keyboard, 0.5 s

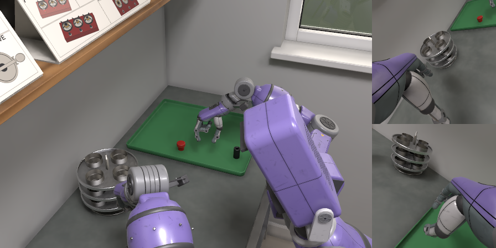R 68 837 1129, -11 97 -20, -99 -10 6, 23, tips 15 21 124, 15 73 125, 6 44 74, -10 40 66. L -121 726 671, 0 100 0, 54 0 -84, 65, tips 15 8 124, 15 -100 126, 6 -44 74, -10 -40 66. Base. Camera 952, 0 57 82, 100 0 0

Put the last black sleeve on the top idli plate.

R> d96 f24 w40 k11 e11 l2
